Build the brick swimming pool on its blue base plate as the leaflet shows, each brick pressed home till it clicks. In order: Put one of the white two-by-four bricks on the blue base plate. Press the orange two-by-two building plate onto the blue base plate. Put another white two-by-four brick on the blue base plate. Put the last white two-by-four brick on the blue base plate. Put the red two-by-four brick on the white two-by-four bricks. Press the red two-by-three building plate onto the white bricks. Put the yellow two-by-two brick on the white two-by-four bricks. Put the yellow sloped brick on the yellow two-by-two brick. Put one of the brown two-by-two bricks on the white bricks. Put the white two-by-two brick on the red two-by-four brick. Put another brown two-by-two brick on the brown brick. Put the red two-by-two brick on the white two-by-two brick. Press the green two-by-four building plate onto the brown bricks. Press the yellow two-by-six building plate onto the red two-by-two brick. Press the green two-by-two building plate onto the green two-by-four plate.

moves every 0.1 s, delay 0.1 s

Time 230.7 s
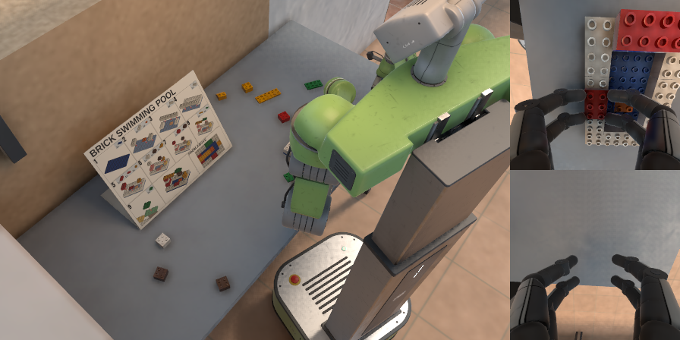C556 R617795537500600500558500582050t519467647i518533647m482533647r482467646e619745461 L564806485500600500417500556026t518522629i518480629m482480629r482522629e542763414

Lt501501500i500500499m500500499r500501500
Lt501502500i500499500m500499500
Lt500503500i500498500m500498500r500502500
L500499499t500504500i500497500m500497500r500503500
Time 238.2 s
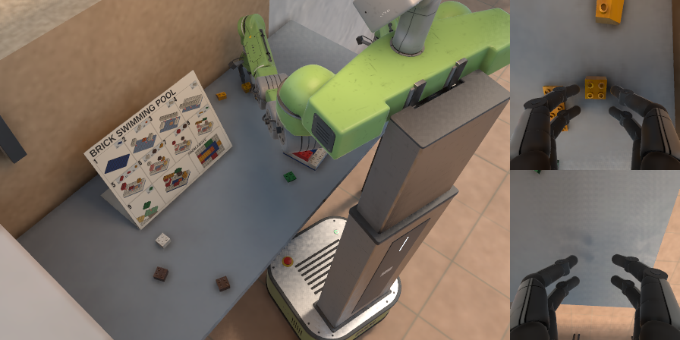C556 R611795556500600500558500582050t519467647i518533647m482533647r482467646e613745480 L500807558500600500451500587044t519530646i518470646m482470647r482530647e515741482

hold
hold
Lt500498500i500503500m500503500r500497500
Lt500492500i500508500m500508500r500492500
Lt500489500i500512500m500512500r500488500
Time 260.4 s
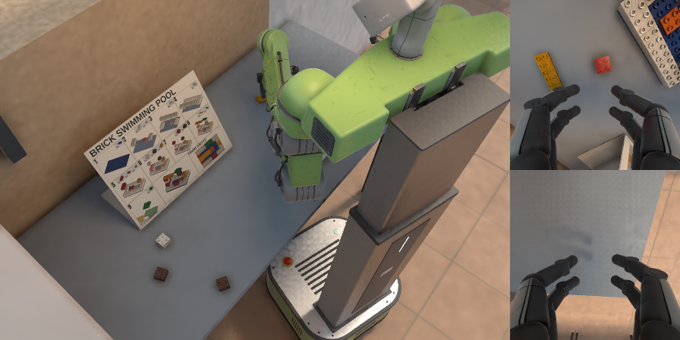C556 R622795557500600500558500582050t519467647i518533647m482533647r482467646e615748482 L512791517500600501517501401045t519531646i518469647m482470647r482531646e524749444

L476512483499509501500
L485507489500506501500
L493503494
hold
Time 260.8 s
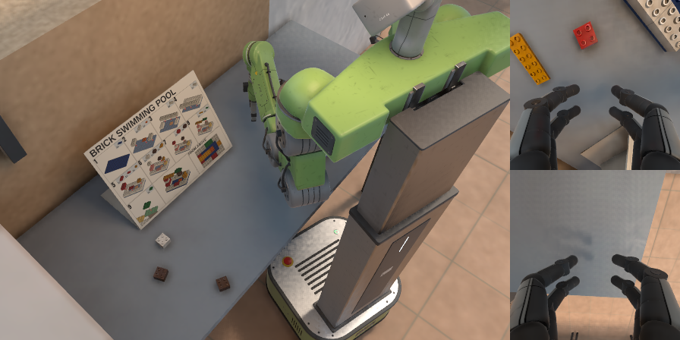C556 R622795557500600500558500582050t519467647i518533647m482533647r482467646e615748482 L504795512500600501507501400045t519531646i518469647m482470647r482531646e523753440

L500500499
L500500499
B499500501
B493497508
B481491520
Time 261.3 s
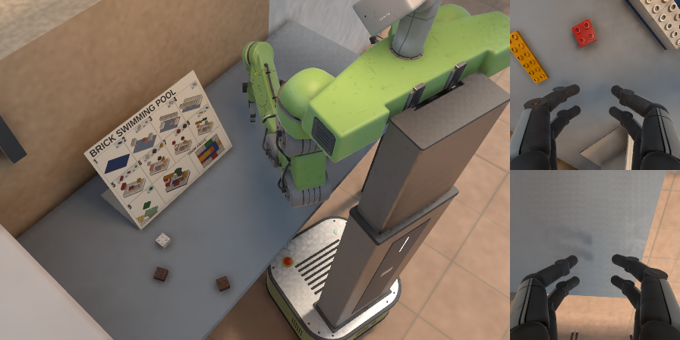C556 R622795557500600500557500582050t519467647i518533647m482533647r482467646e615748481 L504795511500600500508500400045t519531646i518469647m482470647r482531646e524753438

L502498497500500500500 B468485533
B457481544
B451477551
B448475555
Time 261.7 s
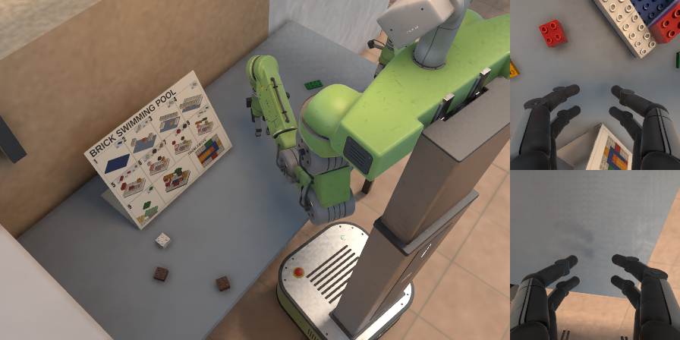C556 R621795550500600500546500589050t519467647i518533647m482533647r482467646e624748474 L510795490500600500520500402045t519531646i518469647m482470647r482531646e539752421

B449476555
B454478550
B462482540
B473488529
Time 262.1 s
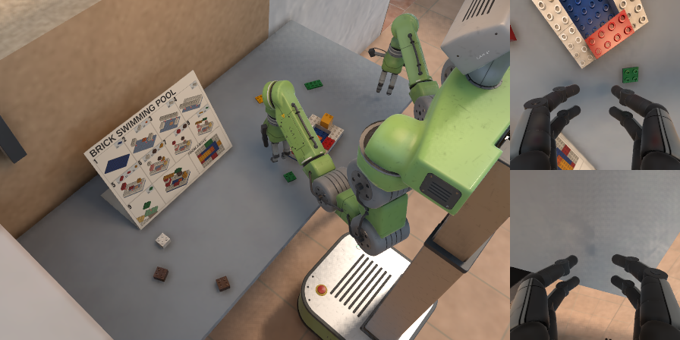C556 R621795543500600500532500595050t519467647i518533647m482533647r482467646e635748469 L521795467500600500535500406045t519531646i518469647m482470647r482531646e558753403

B486494515
hold
hold
hold
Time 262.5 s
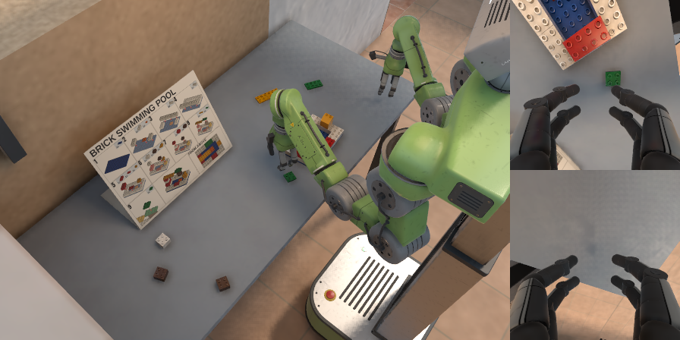C556 R621795542500600500530500595050t519467647i518533647m482533647r482467646e637748468 L522795463500600500538500407045t519531646i518469647m482470647r482531646e562753400

hold
hold
hold
hold
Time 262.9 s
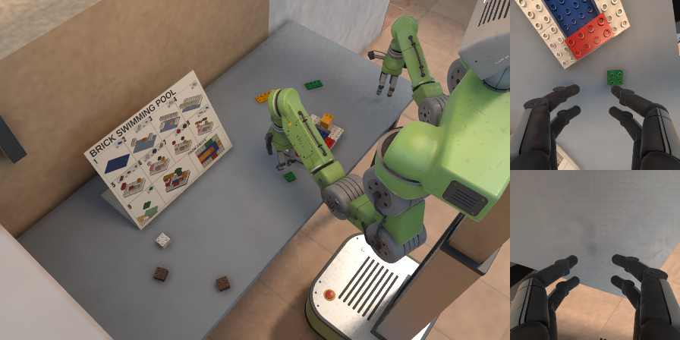C556 R621795542500600500530500595050t519467647i518533647m482533647r482467646e637748468 L522795463500600500537500407045t519531646i518469647m482470647r482531646e562752400

hold
hold
L499499498
L492497491
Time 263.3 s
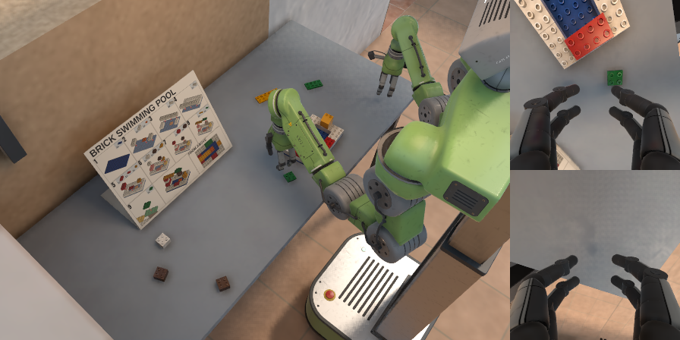C556 R621795542500600500530500595050t519467647i518533647m482533647r482467646e637748468 L522795463500600500537500407045t519531646i518469647m482470647r482531646e562752400

L483494483
L471493474
L462493468
Re500501500 L457493464e487491492
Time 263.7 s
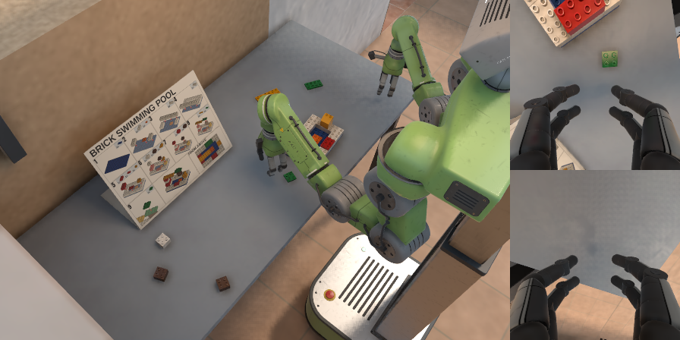C556 R621795542500600500530500595050t519467647i518533647m482533647r482467646e637748468 L510792453500600500537500407045t519531646i518469647m482470647r482531646e558751397

L456494463
L455496462
L455497461
L458498458
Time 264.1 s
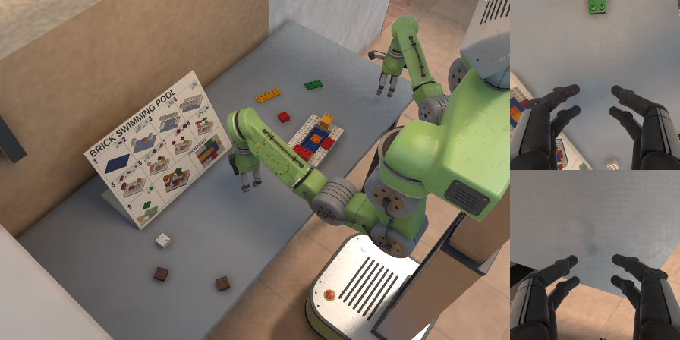C556 R621795542500600500530500595050t519467647i518533647m482533647r482467646e637748468 L490791437501600500537500407045t519531646i518469647m482470647r482531646e551749394

L463499455
L471500450
L478500446
L488501443
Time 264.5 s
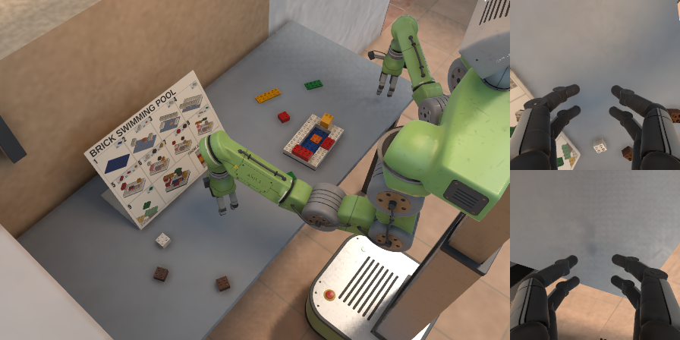C556 R621795542500600500530500595050t519467647i518533647m482533647r482467646e637748468 L476791415500600501537500407045t519531646i518469647m482470647r482531646e545749388

L495502441
L500503441
L502504442499499500500
L502505442
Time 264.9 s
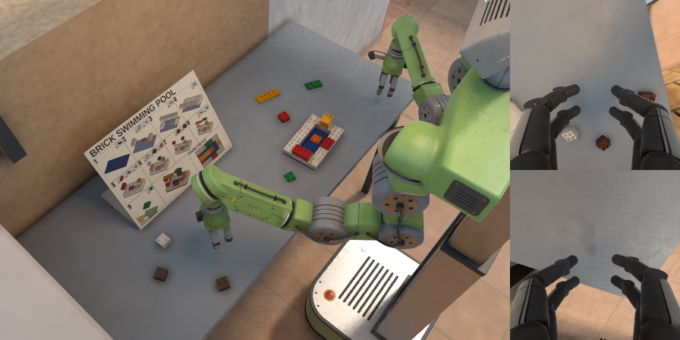C556 R621795542500600500530500595050t519467647i518533647m482533647r482467646e637748468 L475792389500600501538501407045t519531646i518469647m482470647r482531646e548751380

L502507443
L502508449
L501507458
L501506470
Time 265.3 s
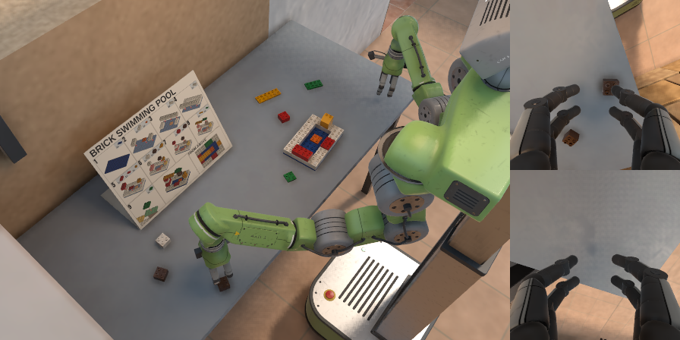C556 R621795542500600500530500595050t519467647i518533647m482533647r482467646e637748468 L475795367500600501538500408045t519531646i518469647m482470647r482531646e549754374

L501504481
L500501491
hold
hold
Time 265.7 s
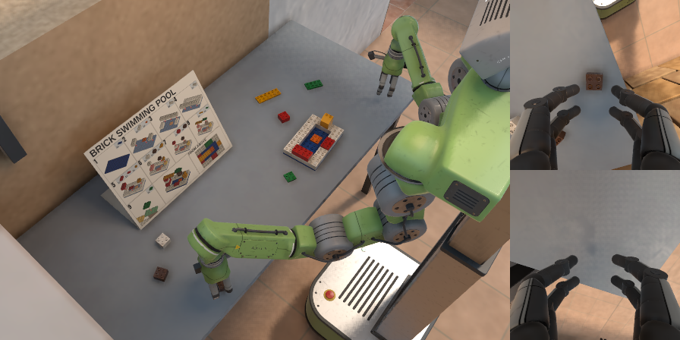C556 R621795542500600500530500595050t519467647i518533647m482533647r482467646e637748468 L475797362500600500538500408045t519531646i518469647m482470647r482531646e548755372

hold
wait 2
L502499500
hold
hold
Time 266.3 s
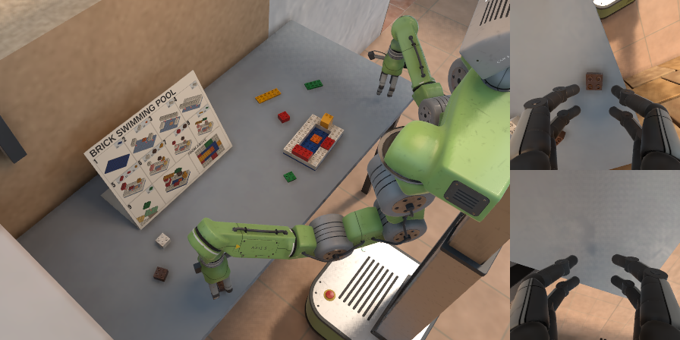C556 R621795542500600500530500595050t519467647i518533647m482533647r482467646e637748468 L475797362500600500538500408045t519531646i518469647m482470647r482531646e549755372

hold
L499509500
L498519500
L499522500
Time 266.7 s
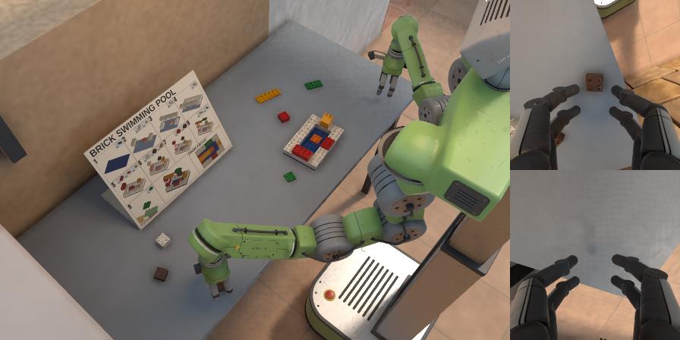C556 R621795542500600500530500595050t519467647i518533647m482533647r482467646e637748468 L475801362500600500538500408045t519531646i518469647m482470647r482531646e548757372

L500520500
L501513500
L501507500
L501504500
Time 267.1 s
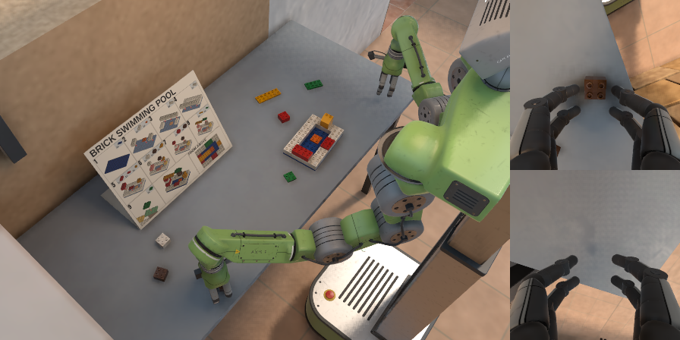C556 R621795542500600500530500595050t519467647i518533647m482533647r482467646e637748468 L475807362500600500538500408045t519531646i518469647m482470647r482531646e549760373

hold
hold
Lt500498500i500503500m500503500r500498500
Lt500492500i500508500m500508500r500492500
Lt500489500i500512500m500512500r500489500
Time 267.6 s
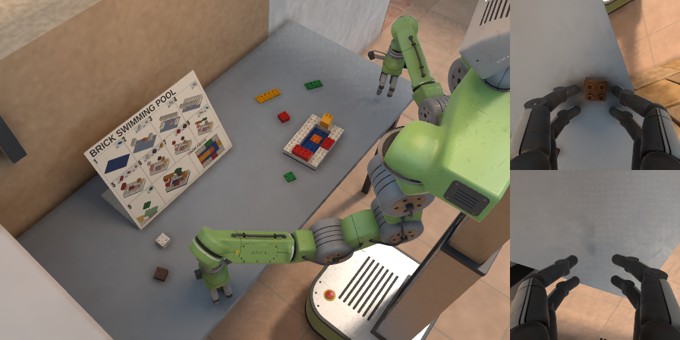C556 R621795542500600500530500595050t519467647i518533647m482533647r482467646e637748468 L475808362500600500538500408040t519528646i518472647m482472647r482529646e549761373

Lt500489500i500512500m500512500r500489500
L501499500t500489500i500511500m500511500r500489500
Lt500498499i500505498m500503499r500498499
Lt500493497i500513495m500508496r500492497
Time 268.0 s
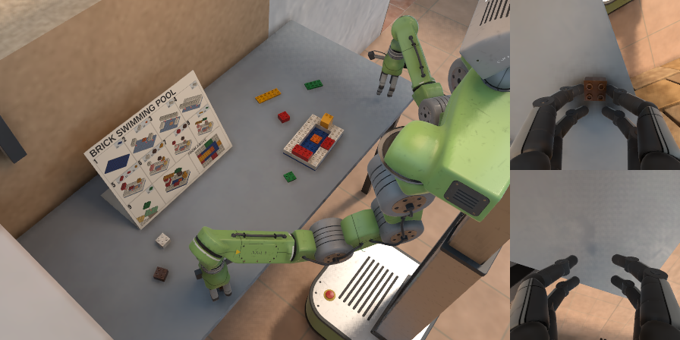C556 R621795542500600500530500595050t519467647i518533647m482533647r482467646e637748468 L475807362500600500538500408027t519521648i518478648m482485647r482517646e549761373

Lt500487494i500522490m500514492r500486493
Lt500485494m500515493r500485494
Lt500482494i500523491m500512495r500488495
Lm500507498
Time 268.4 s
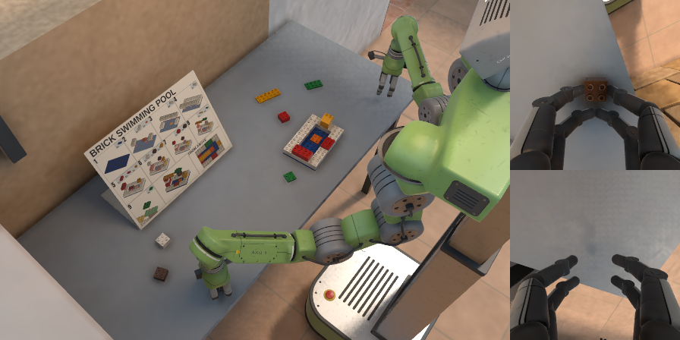C556 R621795542500600500530500595050t519467647i518533647m482533647r482467646e637748468 L475808363500600500538500408026t519521647i518479646m482495641r482507642e549761373

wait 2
L501493499
L501487499
L501481500
L500477503
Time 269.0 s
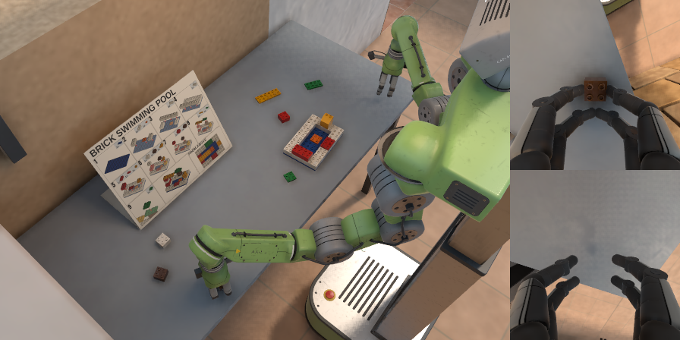C556 R621795542500600500530500595050t519467647i518533647m482533647r482467646e637748468 L475804362500600500538500408026t519521647i518479646m482495642r482507642e549758373

L496474521501498500500
L493475541501496500500
L497480554500495500500
L503486560500494500500
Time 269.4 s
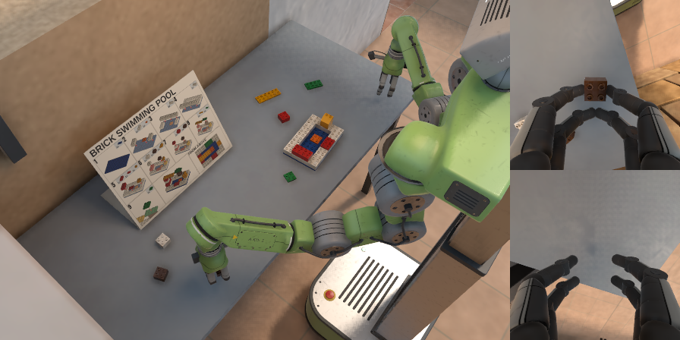C556 R621795542500600500530500595050t519467647i518533647m482533647r482467646e637748468 L473793375500600500542500409026t519521647i518479646m482495642r482507642e547751377

L507491560500494500500
L510494560501494499500
L512496561501494499500
L514497560501494500500
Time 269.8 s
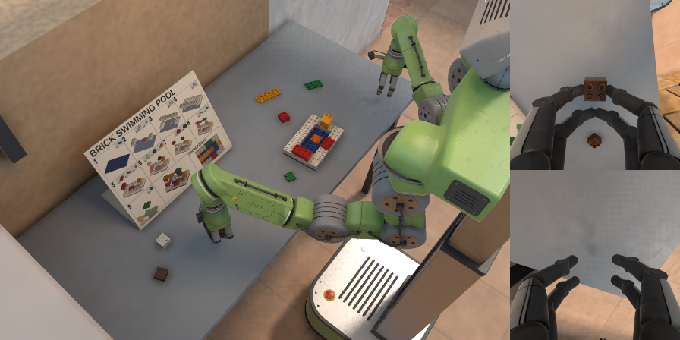C556 R621795542500600500530500595050t519467647i518533647m482533647r482467646e637748468 L476790402500600499550499414026t519521647i518479646m482495642r482507642e548747385

L516498560501493500500
L519499559501493500500
L522499558501493500500
L525499557502494500500
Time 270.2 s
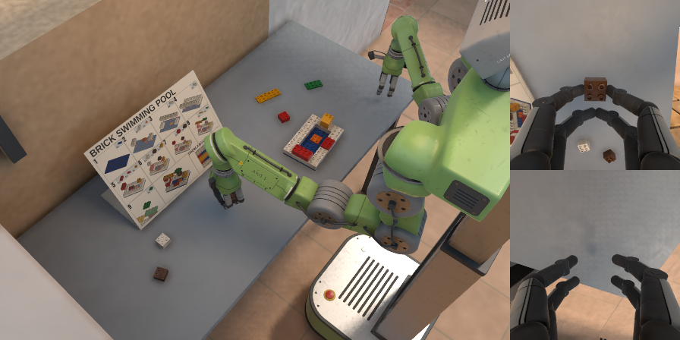C556 R621795542500600500530500595050t519467647i518533647m482533647r482467646e637748468 L484789428500600499559499419026t519521647i518479646m482495642r482507642e549743393

L528499555502494500500
L530500554501493500500
L533500552501493500500e505498521
L536500550501494500500
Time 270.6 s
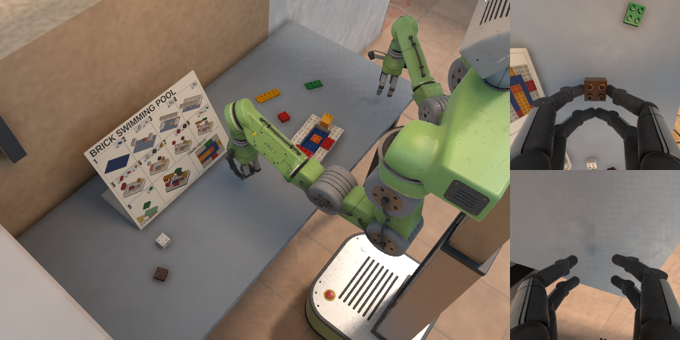C556 R621795542500600500530500595050t519467647i518533647m482533647r482467646e637749468 L496789453500600499567500426026t519521647i518479646m482495642r482507642e552741402

L538500548501494500500
L540500547501493500500
L542502545501493499500
L543504543501494499500
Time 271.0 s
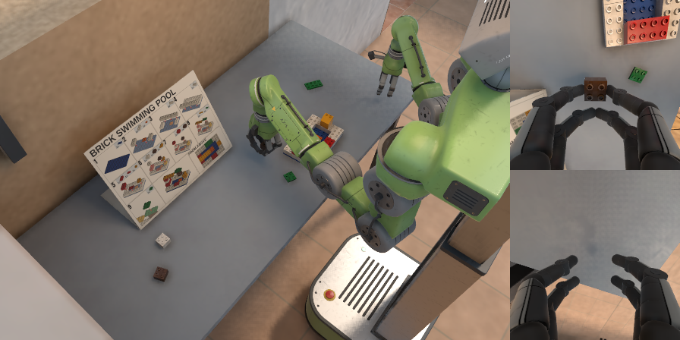C556 R621795542500600500530500595050t519467647i518533647m482533647r482467646e637749468 L513790474500600499574500433026t519521647i518479646m482495642r482507642e555738412

L545506541501494500500
L545509538501494500500e513501522
L541512530501495500500e512504518
Re500500501 L534514521501497500500e511505512
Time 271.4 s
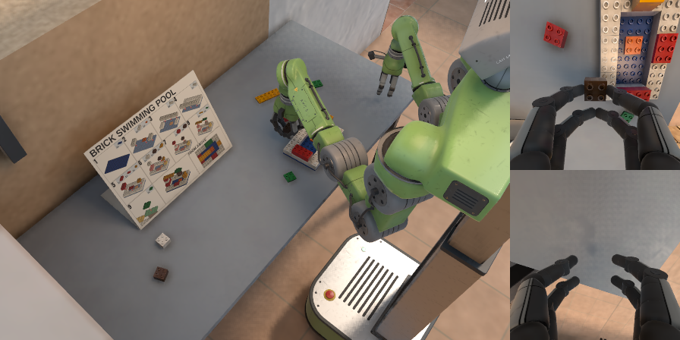C556 R621795542500600500530500595050t519467647i518533647m482533647r482467646e637749468 L533793492500600499580500440026t519521647i518479646m482495642r482507642e561737421

L525512512502498499500
L517510504
L508505500
L502502499
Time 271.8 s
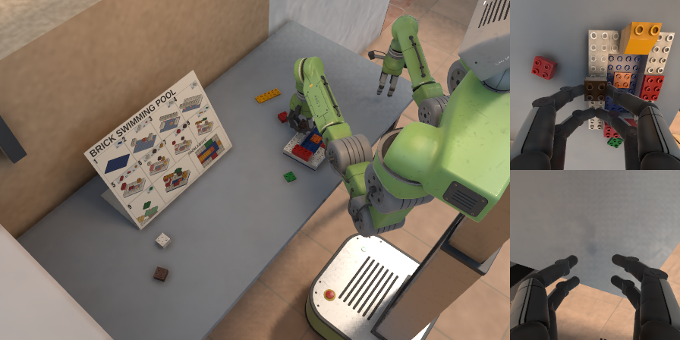C556 R621795542500600500530500595050t519467647i518533647m482533647r482467646e637749468 L543798497500600500581500442026t519521647i518479646m482495642r482507642e564739423

hold
hold
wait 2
L500499498
L499499498
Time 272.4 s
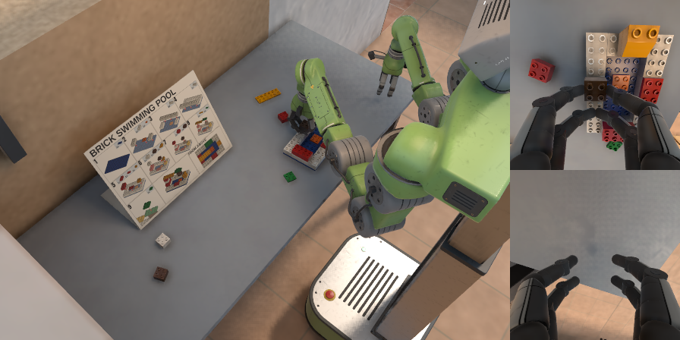C556 R621795542500600500530500595050t519467647i518533647m482533647r482467646e637749468 L543798497500600500581500442026t519521647i518479646m482495642r482507642e564739422

L499499498
hold
hold
L501502499499499499500t500479491i500528489m500511494r500488495
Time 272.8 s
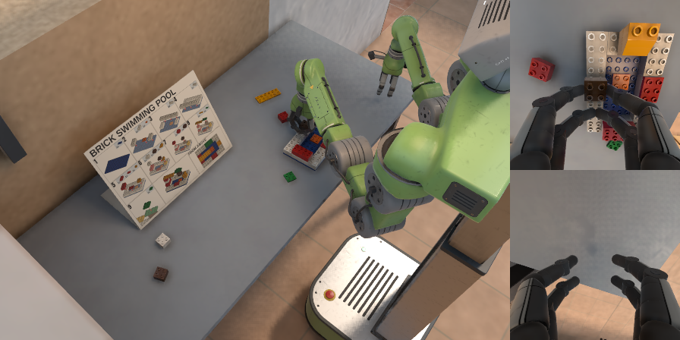C556 R621795542500600500530500595050t519467647i518533647m482533647r482467646e637749468 L543798497500600500581500442026t519521647i518479646m482495642r482507642e564739422

L501504499t500469484i500542477m500524484r500475485
L500503499499500499500t500463479i500548469m500531477r500469478
Lt500463478i500550467m500532476r500468476
Lr500468477
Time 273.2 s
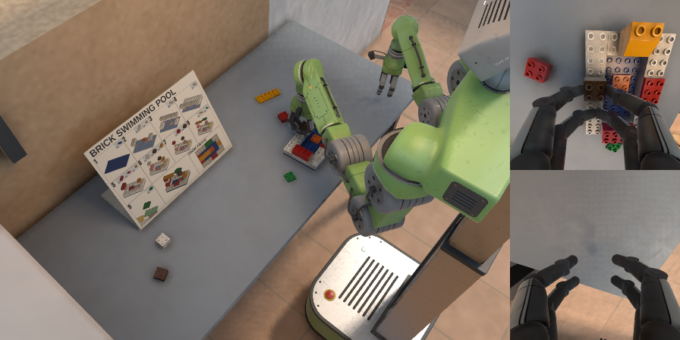C556 R621795542500600500530500595050t519467647i518533647m482533647r482467646e637749468 L543800497502600498582498442024t519519646i518479646m482496641r482506641e563739423

Lm500531477
hold
L501500498501501501500
L502500498
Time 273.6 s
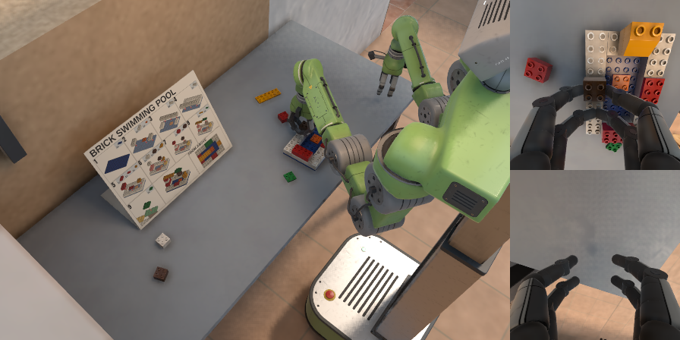C556 R621795542500600500530500595050t519467647i518533647m482533647r482467646e637749468 L543800497501600499581498442024t519519646i518479646m482497641r482506641e563739423

L502499498501501501500
hold
hold
L499500499
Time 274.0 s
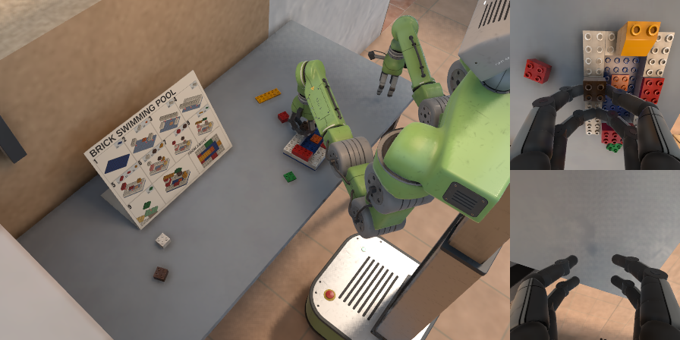C556 R621795542500600500530500595050t519467647i518533647m482533647r482467646e637749468 L544800497500600500581500441024t519519646i518479646m482497641r482506641e564740422

hold
hold
L499500499
hold
hold
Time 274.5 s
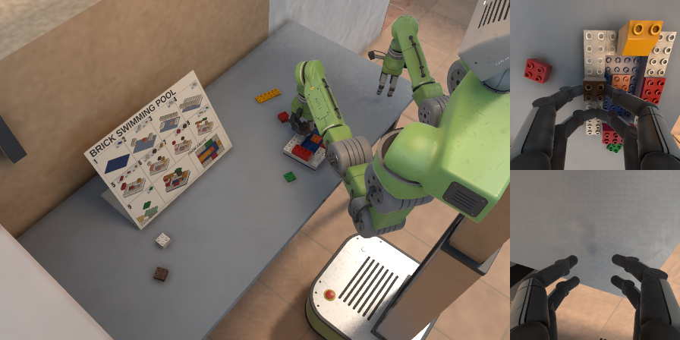C556 R621795542500600500530500595050t519467647i518533647m482533647r482467646e637749468 L543800497500600500581499441024t519519646i518479646m482497641r482506641e564740422

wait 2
L501499499
L501500499
L500502499
L500504499
L500506499
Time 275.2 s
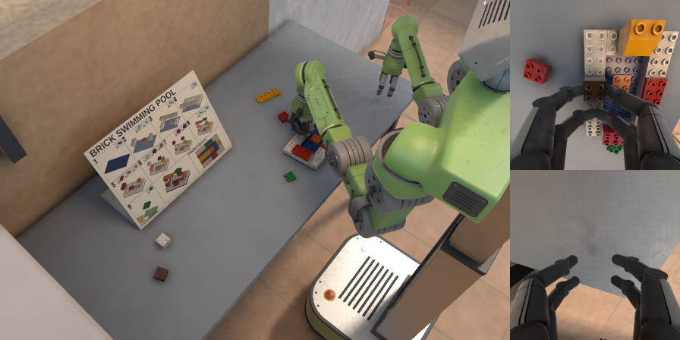C556 R621795542500600500530500595050t519467647i518533647m482533647r482467646e637749468 L543801497500600500581500441024t519519646i518479646m482497641r482506641e564740422

L500508498500499500500
L500509498
L500508498
hold
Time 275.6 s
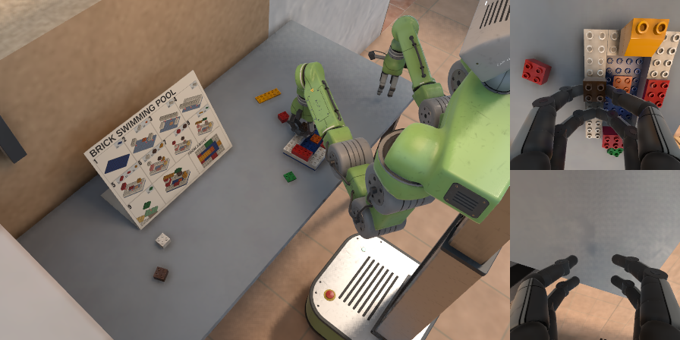C556 R621795542500600500530500595050t519467647i518533647m482533647r482467646e637749468 L543802497500600501581500442024t519519645i518479646m482497641r482506641e564741422

hold
L500502498
L500499498t499472487i501541479m500525484r500475484
L500499499t500490497i500516496m500509496r500491496
Lt500501500i500500501m500500501r500500501
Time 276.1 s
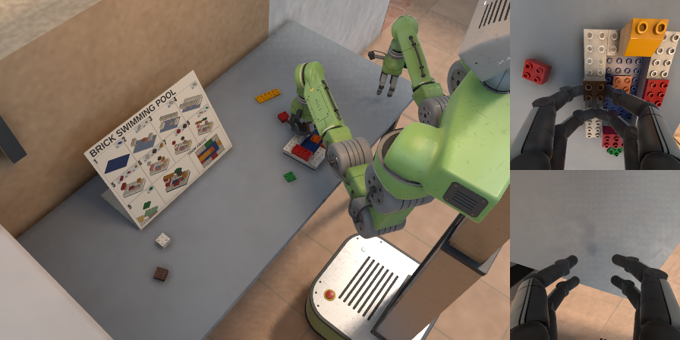C556 R621795542500600500530500595050t519467647i518533647m482533647r482467646e637749468 L543802497500600500581500442025t518520646i518479647m482496641r482506642e564740422

L501499498i500499500m500499500r500501500
Lt500501499i500499499m500499499r500501499
Lt500501499i500499499m500499499r500501499
Lt500506500i500496499m500492501r500508501
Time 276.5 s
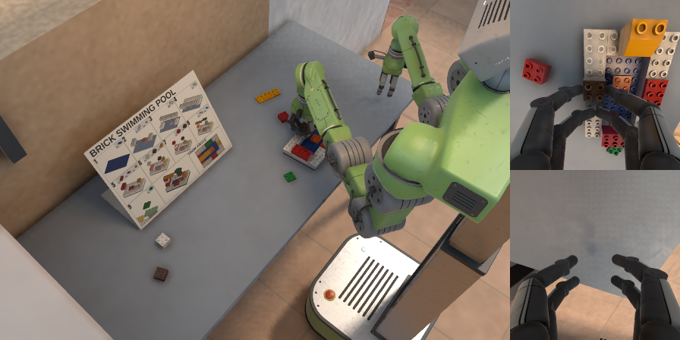C556 R621795542500600500530500595050t519467647i518533647m482533647r482467646e637749468 L543801497500600500581500442030t519522646i518476647m482494641r482509642e564740422

Lt500508500i500494499m500484503r500514503
Lt500506501i500495500m500483504r500515504
Lt500501501i500499500m500486503r500512503
Lr500507502
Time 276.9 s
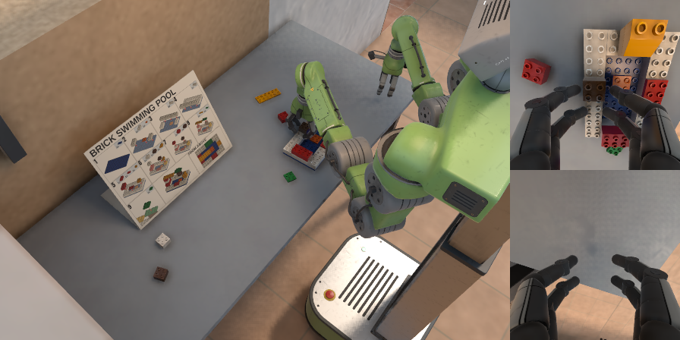C556 R621795542500600500530500595050t519467647i518533647m482533647r482467646e637749468 L543801497500600500581500442042t519529646i518471646m482478645r482523646e564740422

Li500502500m500495501r500504501
hold
hold
L500493498r500501500
L500486498
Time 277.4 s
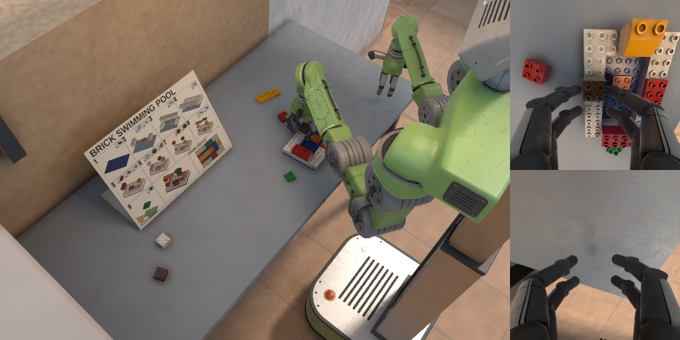C556 R621795542500600500530500595050t519467647i518533647m482533647r482467646e637749468 L543801497500600500581500442039t519527647i518472646m482473646r482527647e564740422

L500482499
L497480497500502500500t500503500i500497500m500497500r500503500
L482484483500508500500r500503500
L465489468500514500500
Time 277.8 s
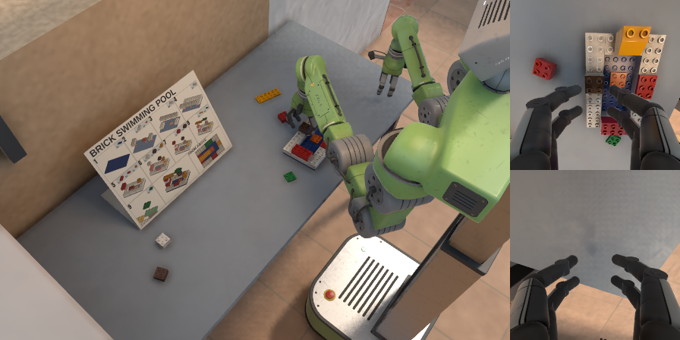C556 R621795542500600500530500595050t519467647i518533647m482533647r482467646e637749468 L542793496500600500580500439041t519529647i518471646m482472646r482528647e563737420

L456492460500518500500
L453493458500519500500
L452495458499520500500
L453497459499520501500
